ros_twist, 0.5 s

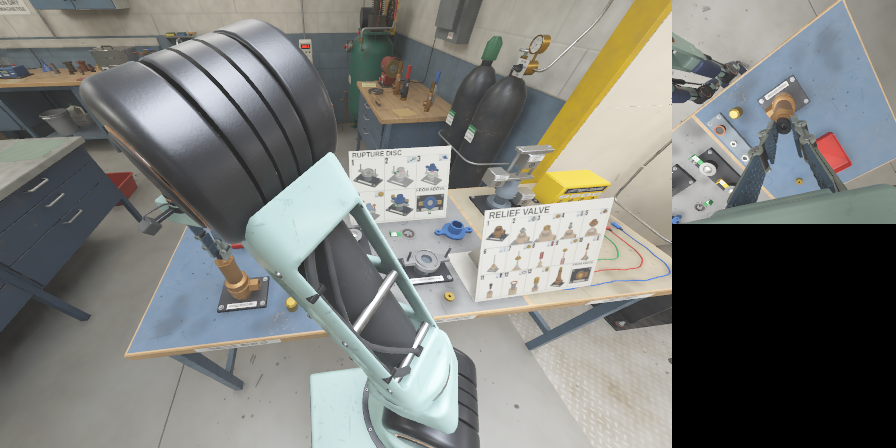R 385 383 1116, 0 0 -100, 33 94 0, 23. Base. Camera 1 126 1576, 69 -8 -72, -11 -99 0

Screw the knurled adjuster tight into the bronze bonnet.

twist: {linear: {x: 0.000, y: 0.001, z: 0.000}, angular: {x: -0.01, y: 0.00, z: -2.05}}
gripper: {position: 0.012}
cmd_vel: {linear: {x: 0.000, y: 0.000}, angular: {z: 0.000}}
